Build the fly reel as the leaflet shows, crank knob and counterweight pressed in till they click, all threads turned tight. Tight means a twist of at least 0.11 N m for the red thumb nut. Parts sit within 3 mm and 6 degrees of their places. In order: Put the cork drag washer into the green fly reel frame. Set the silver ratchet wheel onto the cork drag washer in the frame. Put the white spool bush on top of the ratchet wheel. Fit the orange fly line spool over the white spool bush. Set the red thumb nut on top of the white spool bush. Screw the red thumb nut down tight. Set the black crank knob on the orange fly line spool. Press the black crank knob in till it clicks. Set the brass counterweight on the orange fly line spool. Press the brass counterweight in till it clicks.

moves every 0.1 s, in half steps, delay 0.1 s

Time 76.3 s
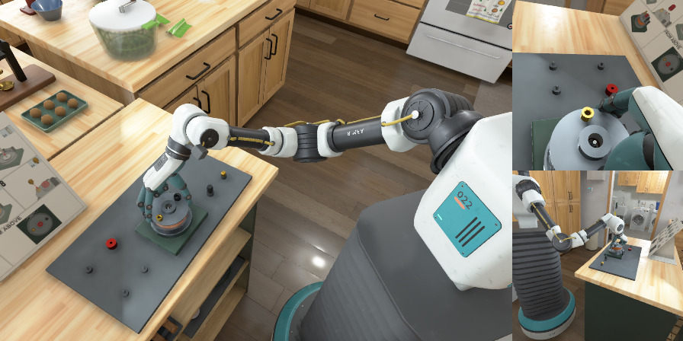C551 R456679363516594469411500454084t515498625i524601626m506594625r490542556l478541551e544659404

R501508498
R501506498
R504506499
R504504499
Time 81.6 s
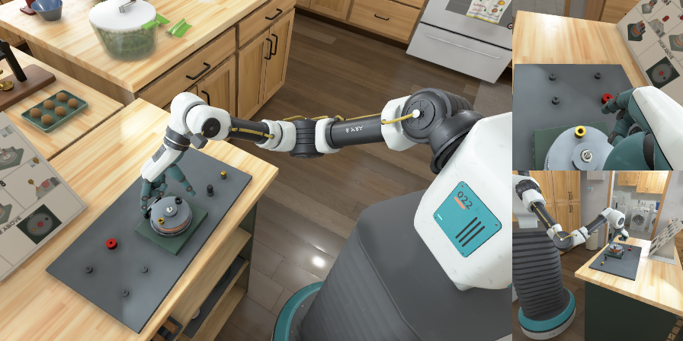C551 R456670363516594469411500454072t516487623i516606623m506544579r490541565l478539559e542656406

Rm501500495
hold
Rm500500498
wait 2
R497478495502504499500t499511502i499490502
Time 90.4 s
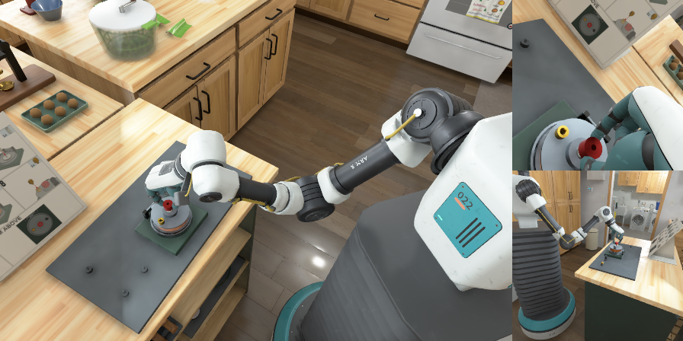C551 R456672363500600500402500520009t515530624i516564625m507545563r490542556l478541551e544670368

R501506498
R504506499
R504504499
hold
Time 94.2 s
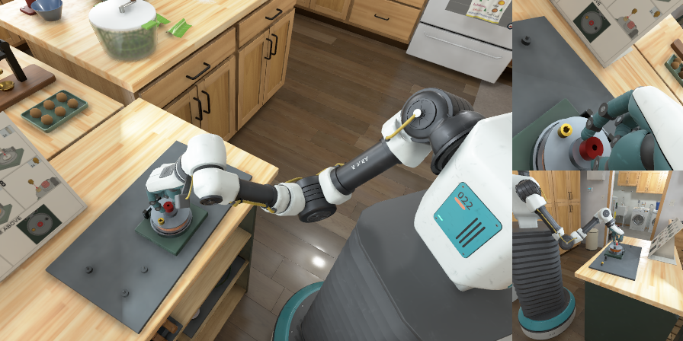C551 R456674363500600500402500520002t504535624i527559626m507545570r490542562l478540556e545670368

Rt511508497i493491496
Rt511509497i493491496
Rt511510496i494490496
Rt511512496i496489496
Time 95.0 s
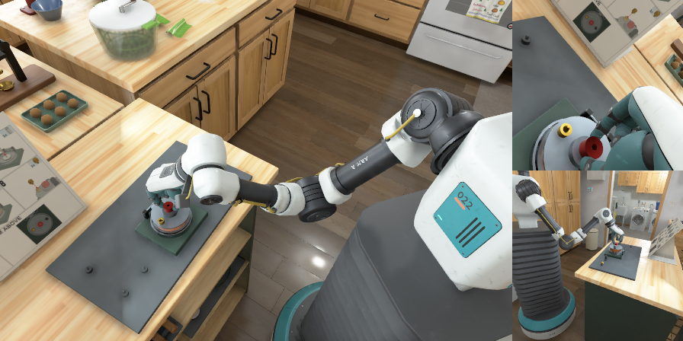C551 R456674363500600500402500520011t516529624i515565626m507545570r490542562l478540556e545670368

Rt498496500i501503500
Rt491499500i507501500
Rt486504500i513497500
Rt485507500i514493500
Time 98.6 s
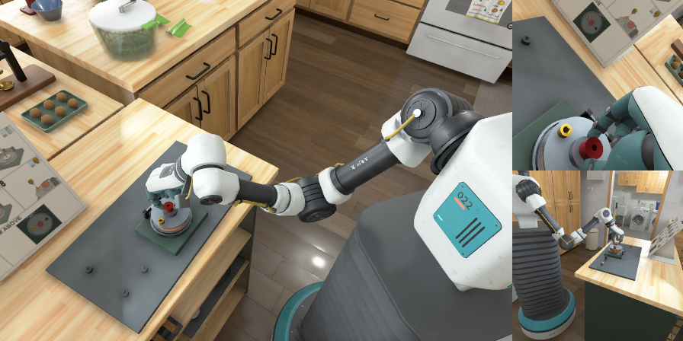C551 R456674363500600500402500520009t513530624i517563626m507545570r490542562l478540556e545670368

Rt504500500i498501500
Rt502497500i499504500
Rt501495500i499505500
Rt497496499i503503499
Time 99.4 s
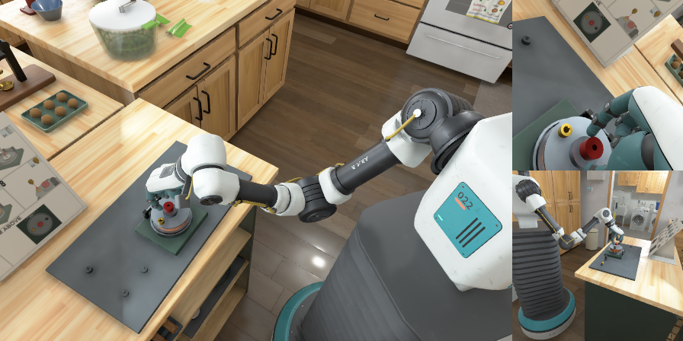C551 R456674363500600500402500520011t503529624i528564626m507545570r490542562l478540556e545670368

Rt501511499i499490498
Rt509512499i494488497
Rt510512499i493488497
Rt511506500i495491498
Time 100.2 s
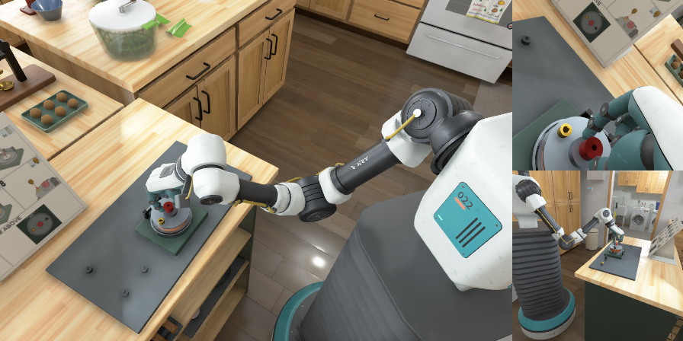C551 R456674363500600500402500520004t506534625i525560626m507545570r490542562l478540556e545670368

Rt512510496i494490496
Rt511511496i494489496
Rt510512496
hold
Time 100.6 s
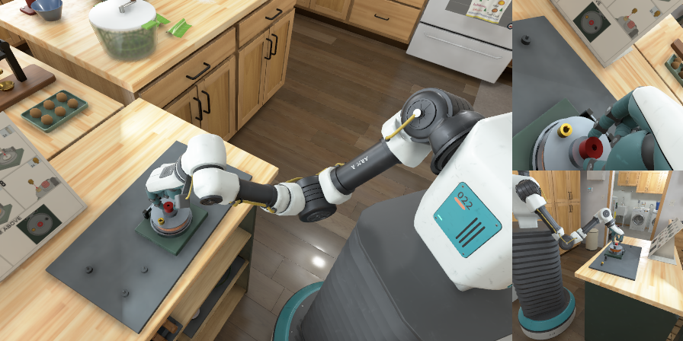C551 R456674363500600500402500520009t514530624i516563626m507545570r490542562l478540556e545670368

Rt503498500i498503500
Rt502495500i499505500
Rt500496500i501505500
Rt493498500i506502500
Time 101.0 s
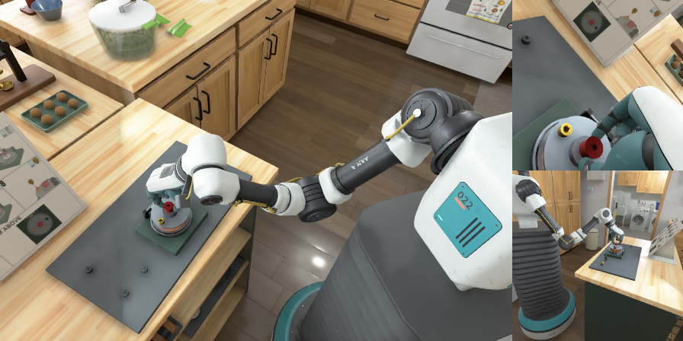C551 R456674363500600500402500520015t516526624i515567626m507545570r490542562l478540556e545670368

Rt487503500i512498500
Rt484507500i514494500
Rt489508499i510492499
Rt498509499i502491499
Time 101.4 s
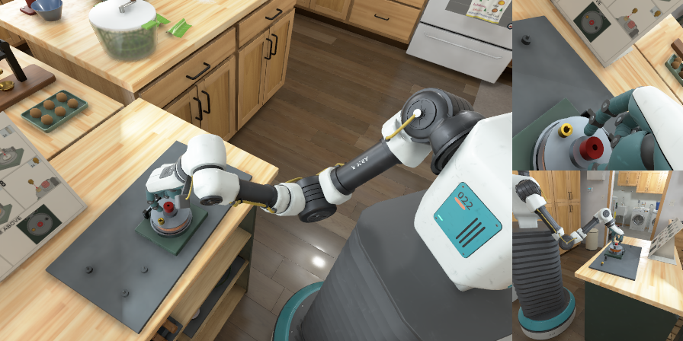C551 R456674363500600500402500520008t500531625i530563626m507545570r490542562l478540556e545670368

Rt507511499i496488498
Rt510512499i493487497
Rt510507499i494491497
Rt510507499
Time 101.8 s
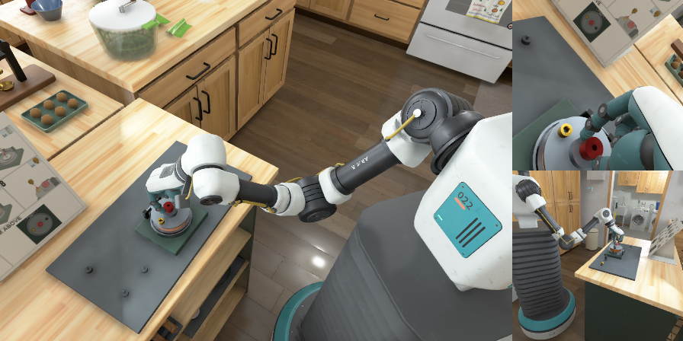C551 R456674363500600500402500520000t503536624i528558626m507545570r490542562l478540556e545670368

Rt511507498i495492496
Rt511507498i494491496
Rt512508497i494491496
Rt512509497i494490496
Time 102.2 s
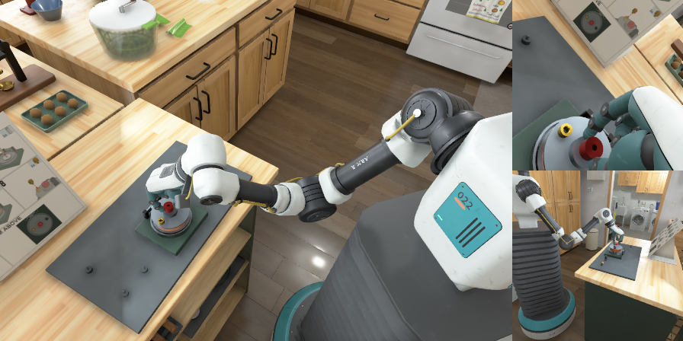C551 R456674363500600500402500520005t507533624i523561626m507545570r490542562l478540556e545670368

Rt511511496i494489496
Rt510512496
Rt509513496
Rt503499500i498501500
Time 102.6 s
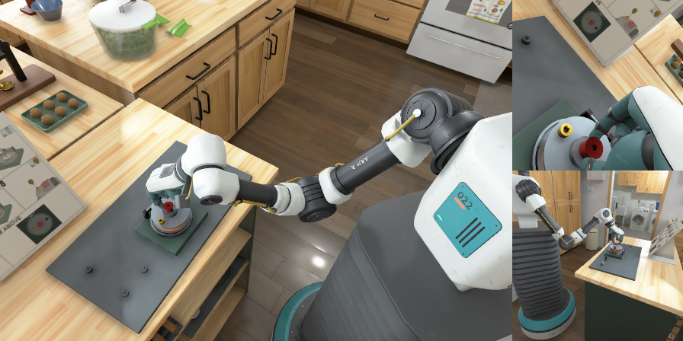C551 R456674363500600500402500520009t515530624i516563626m507545570r490542562l478540556e545670368

Rt502496500i498504500
Rt501496500i499505500
Rt496497499i503503499
Rt489500500i510500500
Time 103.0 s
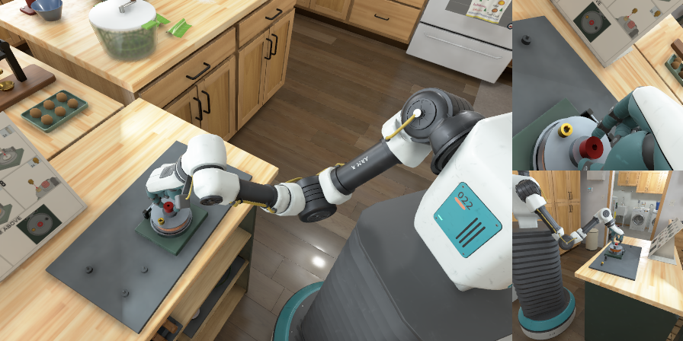C551 R456674363500600500402500520015t516526624i516567626m507545570r490542562l478540556e545670368

Rt484505500i514495500
Rt486507500i513493500
Rt495509499i506492499
Rt504511499i498490498
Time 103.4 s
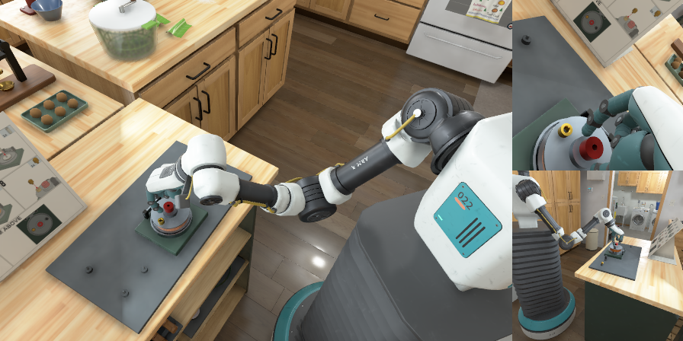C551 R456674363500600500402500520006t500532624i531561625m507545570r490542562l478540556e545670368

Rt509513499i493487497
Rt511508500
Ri495491497
Rt511507499i495492497
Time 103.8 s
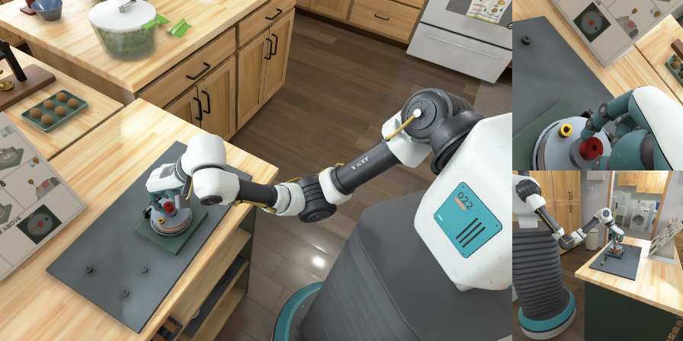C551 R456674363500600500402500520001t504535625i528558626m507545570r490542562l478540556e545670368

Rt511507498i494491496
Rt511508497i493491496
Rt511509496i493490495
Rt511511496i494490496
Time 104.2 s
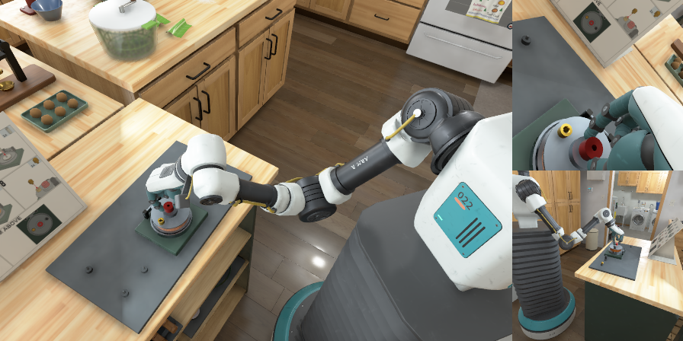C551 R456674363500600500402500520007t508532625i522562626m507545570r490542562l478540556e545670368

Rt511512496i496489496
Ri498488496
Rt504500500i497501500
Rt502497500i498503500
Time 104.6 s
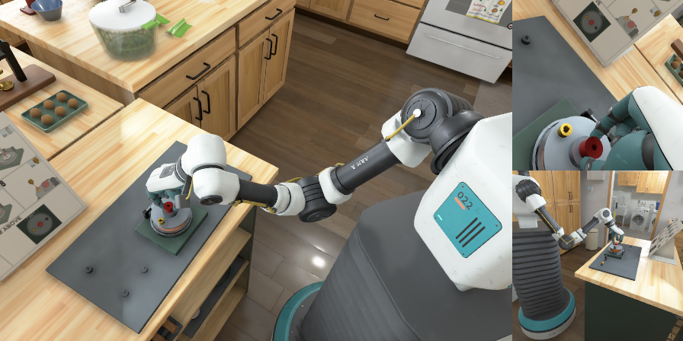C551 R456674363500600500402500520009t516530625i516564626m507545570r490542562l478540556e545670368

Rt502495499i499505500
Rt498496499i501503499
Rt492499500i508501500
Rt486503500i513497500
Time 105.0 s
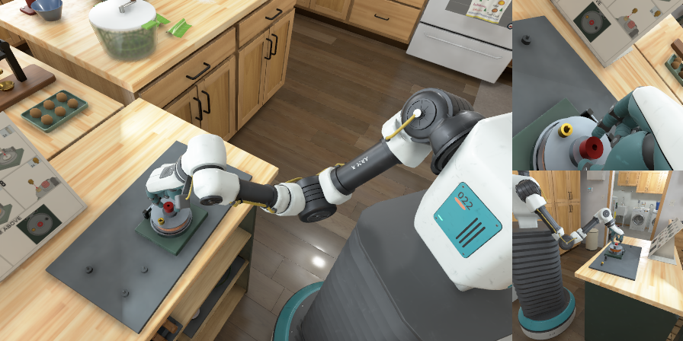C551 R456674363500600500402500520016t514525624i517568625m507545570r490542562l478540556e545670368

Rt485507500i514493500
Rt491508500i509492500
Rt500510500i501491499
Rt507512499i494488497
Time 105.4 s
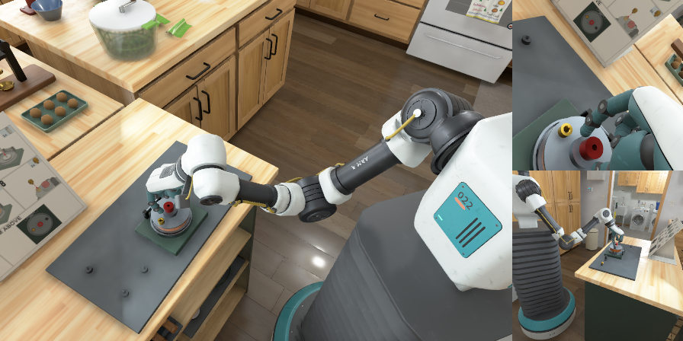C551 R456674363500600500402500520004t501533624i531559625m507545570r490542562l478540556e545670368

Rt510513498i493487496
Rt510507499i494491497
Ri495492497
Rt511506498i494492496
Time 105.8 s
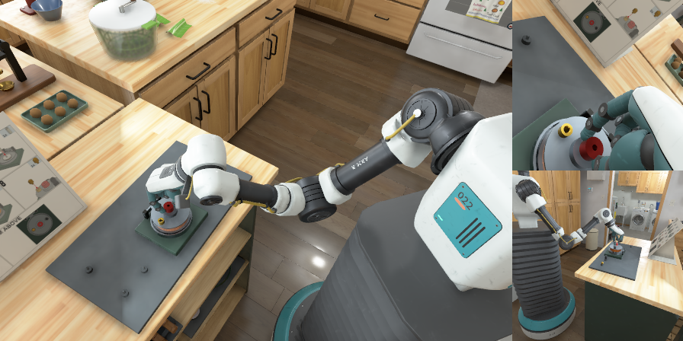C551 R456674363500600500402500520002t504535624i527559626m507545570r490542562l478540556e545670368

Rt511508497i494491496
Rt512509497i494491496
Rt511510496i494490496
Rt511511496i495489496
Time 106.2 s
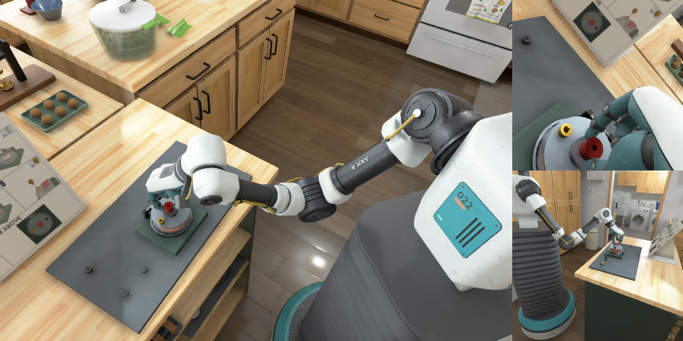C551 R456674363500600500402500520007t510531624i521562626m507545570r490542562l478540556e545670368

Rt510512496i496488496
Rt508513496
Rt503499500i498502500
Rt501496500i498505500
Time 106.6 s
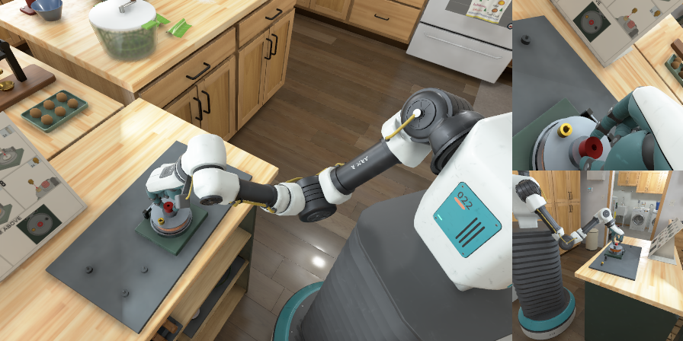C551 R456674363500600500402500520010t516530624i516564626m507545570r490542562l478540556e545670368

Rt499495500i499505500
Rt494497500i504503500
Rt488501500i511499500
Rt485506500i515494500
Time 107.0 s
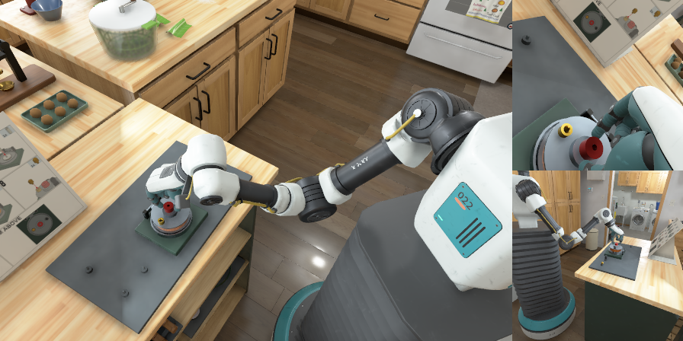C551 R456674363500600500402500520016t511526624i519568626m507545570r490542562l478540556e545670368

Rt488508500i512492500
Rt496509499i504491499
Rt505511499i497489498
Rt510513498i493487496
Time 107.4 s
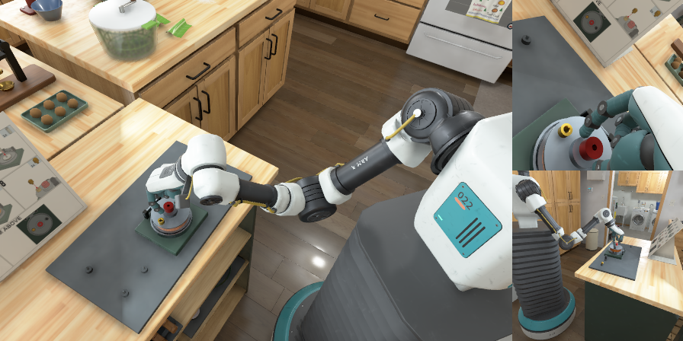C551 R456674363500600500402500520001t502536624i530558625m507545570r490542562l478540556e545670368

Rt511507499i494491497
hold
Rt510506499i494492497
Rt510508498
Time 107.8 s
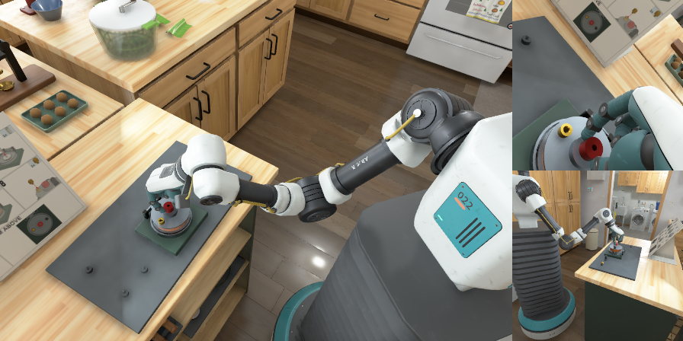C551 R456674363500600500402500520002t505534624i527559626m507545570r490542562l478540556e545670368

Rt511508497i493491496
Rt512510497i494490496
Rt512511496i494490495
Ri496488496
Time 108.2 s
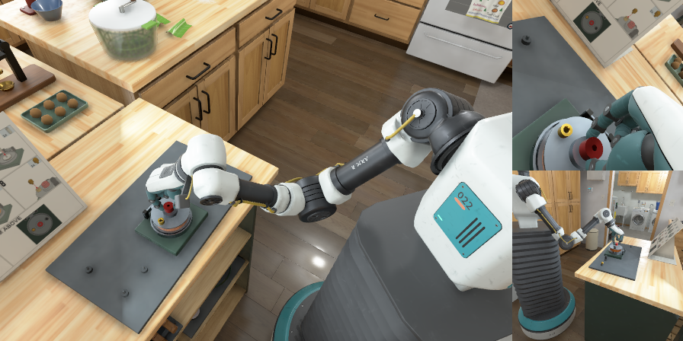C551 R456674363500600500402500520008t511531625i520563626m507545570r490542562l478540556e545670368

Rt509513496
Rt504499500i498501500
Rt502496500i498503500
Rt501495500i499505500
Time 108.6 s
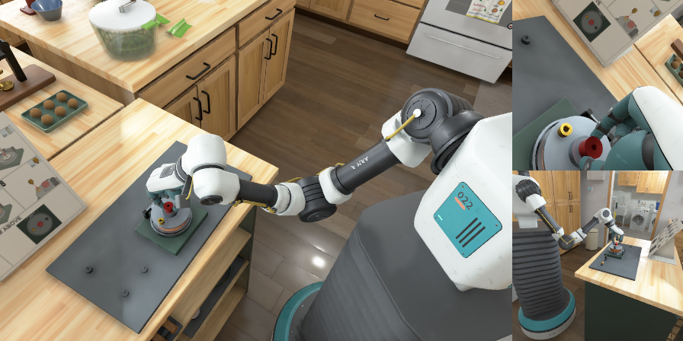C551 R456674363500600500402500520011t516529625i515565626m507545570r490542562l478540556e545670368

Rt497497499i502503499
Rt491500500i509501500
Rt485504500i513496500
Rt485507500i513493500
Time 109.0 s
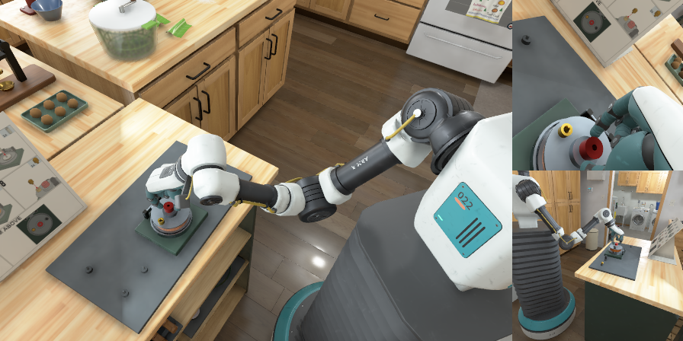C551 R456674363500600500402500520014t508527624i523567626m507545570r490542562l478540556e545670368

Rt492509499i507492499
Rt502511499i500490498
Rt509512499i494488497
Rt510511499i493488497
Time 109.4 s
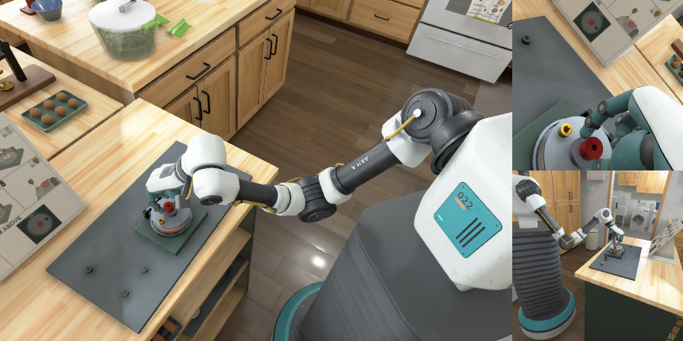C551 R456674363500600500402500520000t502536624i529558625m507545570r490542562l478540556e545670368

Rt510506500i494491498
Rt511506499i495492497
Rt511507498i495492496
Rt511508497i494491496
